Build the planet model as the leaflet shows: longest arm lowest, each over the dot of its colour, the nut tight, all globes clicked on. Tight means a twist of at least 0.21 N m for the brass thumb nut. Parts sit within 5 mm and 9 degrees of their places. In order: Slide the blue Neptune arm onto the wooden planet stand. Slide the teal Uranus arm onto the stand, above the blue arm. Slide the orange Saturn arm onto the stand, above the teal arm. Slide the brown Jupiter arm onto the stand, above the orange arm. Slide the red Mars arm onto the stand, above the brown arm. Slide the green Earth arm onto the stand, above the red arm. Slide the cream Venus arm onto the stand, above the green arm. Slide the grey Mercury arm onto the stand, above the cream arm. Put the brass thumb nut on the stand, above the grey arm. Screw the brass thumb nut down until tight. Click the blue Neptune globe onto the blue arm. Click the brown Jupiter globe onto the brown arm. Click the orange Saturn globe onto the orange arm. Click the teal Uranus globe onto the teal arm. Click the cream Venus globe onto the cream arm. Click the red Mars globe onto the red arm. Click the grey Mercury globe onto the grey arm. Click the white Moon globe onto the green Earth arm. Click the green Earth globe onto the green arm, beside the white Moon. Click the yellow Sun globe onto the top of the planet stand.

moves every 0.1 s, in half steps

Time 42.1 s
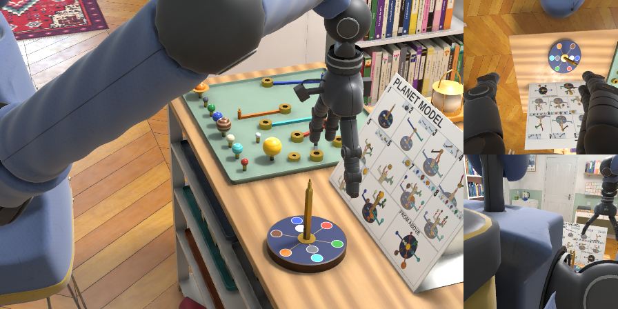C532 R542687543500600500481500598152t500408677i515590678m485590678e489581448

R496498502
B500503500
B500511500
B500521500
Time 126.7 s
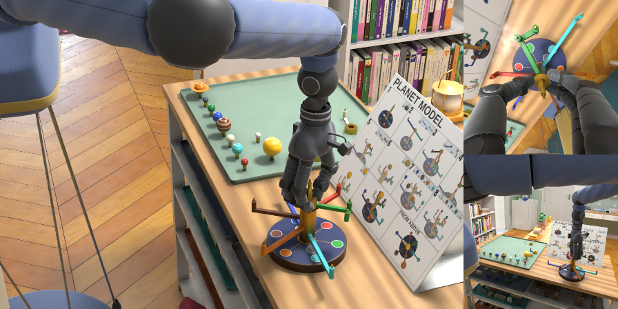C532 R536730573499600496429496430021t500478676i515521677m485523677e481601495

R496504502500498500500
hold
hold
Rt500518493i500487495m500484494
Rt500506498i500495499m500494499
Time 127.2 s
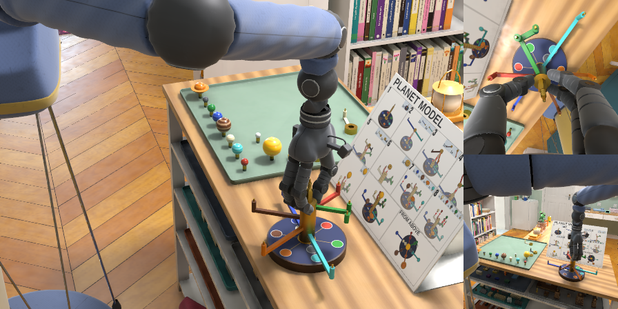C532 R535731573499600496430496429021t500478676i515521677m485523677e481602495

Rt500499500i500501500m500501500
Rt500498500i500502500m500502500
Rt500497500i500503500m500503500
hold
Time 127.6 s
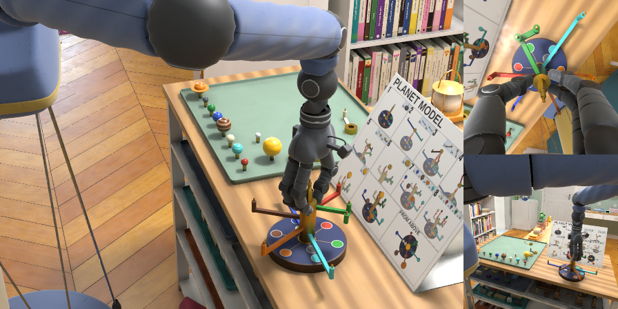C532 R535731573499600496430496429026t500475676i515523677m485525678e481602495

hold
hold
Rm500499500
hold
hold
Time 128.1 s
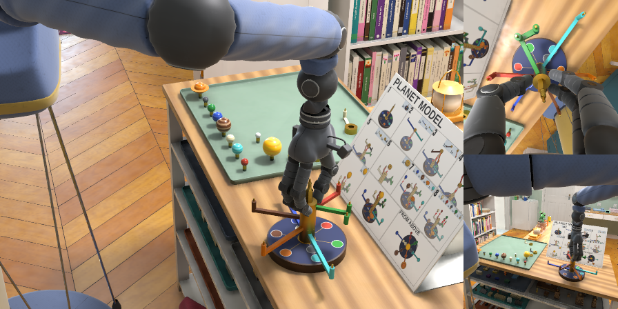C532 R535731573499600496430496429029t500474676i515525677m485526678e481602495

R499482503t500494500i500505500m500505500
R499466503i500506500
R496446502t500494500m500505500
R498432505
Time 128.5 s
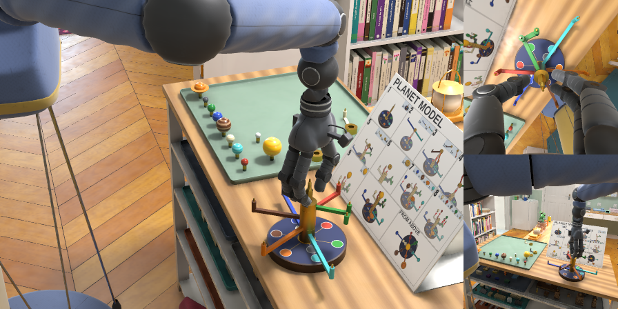C532 R535723573499600496430497429040t500468676i515530678m485531678e480599494

R505426524i500502500e504468509
R513432549500502500500e523466529
R523456575e546476553
R530484594500502500500e562490572
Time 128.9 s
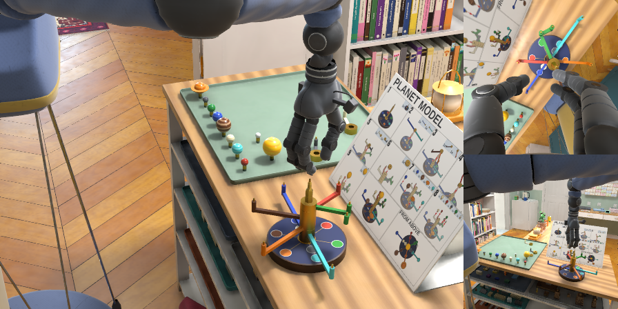C532 R539712586499600496429497430042t500467676i515532678m485531678e484592500

R534500601e565496577
R532504602502504499500e561498579
R530506601502504499500e557502579
R530506601502504499500e554510578
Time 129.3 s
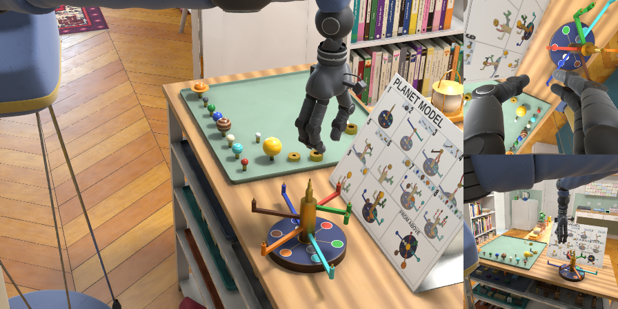C532 R547714608499600497427497432042t500467676i515532678m485531678e498591518

R531508600e551510582
R531508600502502499500e548510584
R530510603502504499500e546510589
R531508600501504497500
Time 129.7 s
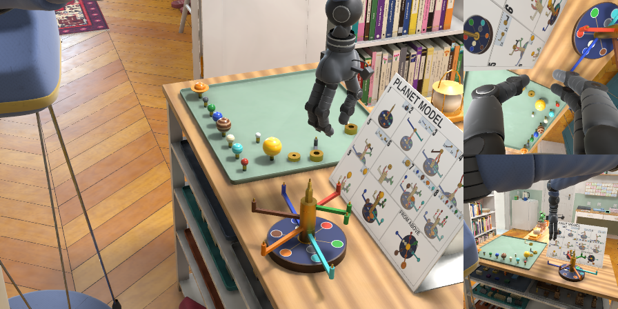C532 R554716630498600497425497434042t500467676i515532678m485531678e509592538

R531508600503504496500
R530508601
R531508600501502497500
R531508600501504497500
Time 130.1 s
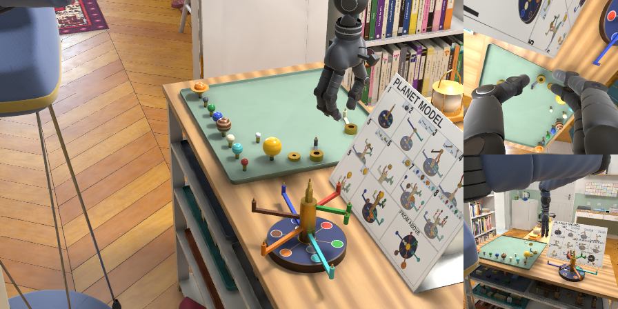C532 R560718649499600498424498435042t500467676i515532678m485531678e516595559

R531510600
R530512599501504497500e520520595
R529518600e517522603
R530524597503504496500e513528600
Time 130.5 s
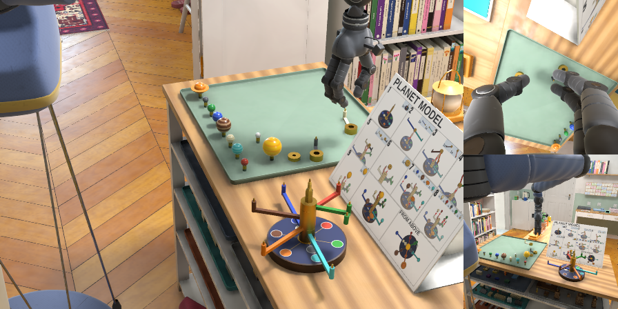C532 R568722673499600499422498437042t500467676i515532678m485531678e521599581

R528538593
R524552582501502497500
R521566565501502497500
R514574547
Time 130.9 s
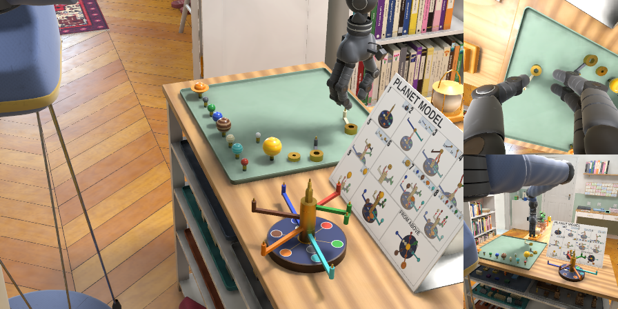C532 R573735690499600499421499439042t500467676i515532678m485531678e522608601

R506564526503502496500
R500546509
R499522498
R497504499
